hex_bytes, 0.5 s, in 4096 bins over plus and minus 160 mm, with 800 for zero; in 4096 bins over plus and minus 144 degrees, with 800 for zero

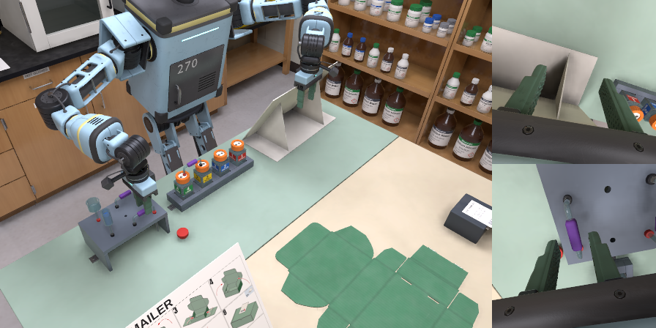R -289 894 841, 0 100 0, -70 0 71, 34. L 227 782 1262, 0 100 0, -62 0 -78, 62. Base. Camera 1044, 1 65 76, 100 -2 0

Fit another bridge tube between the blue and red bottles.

8087FD8D5800800800B0E8008008008008008006ED800800800
